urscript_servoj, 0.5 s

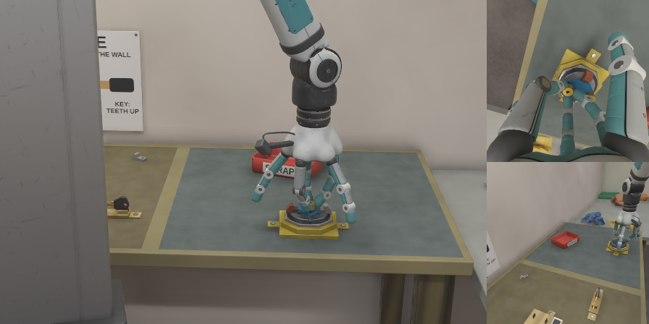R joints 75 48 102 0 30 -34, 193 -507 62, 0 0 -100, 75 -66 0, 14, tips 0 -15 146, 92 -30 144, 9 12 146, -9 12 146, -92 -30 144. Torso joints 823. Camera -1098 -96 647, 91 -20 -35, -21 -98 1
servoj([1.3132, 0.8418, 1.7828, 0.0013, 0.5169, -0.5892])
rq_move(233)
set_thumb([0.000, -0.015, 0.146])
set_index([0.092, -0.030, 0.144])
set_middle([0.009, 0.012, 0.146])
set_ring([-0.009, 0.012, 0.146])
set_little([-0.092, -0.030, 0.144])
set_torso([0.823])

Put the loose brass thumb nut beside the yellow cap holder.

servoj([1.3125, 0.8422, 1.7808, -0.0014, 0.5212, -1.6296])
rq_move(255)
set_thumb([0.000, -0.006, 0.142])
set_index([0.089, -0.029, 0.146])
set_middle([0.007, 0.006, 0.142])
set_ring([-0.005, 0.006, 0.142])
set_little([-0.089, -0.029, 0.145])
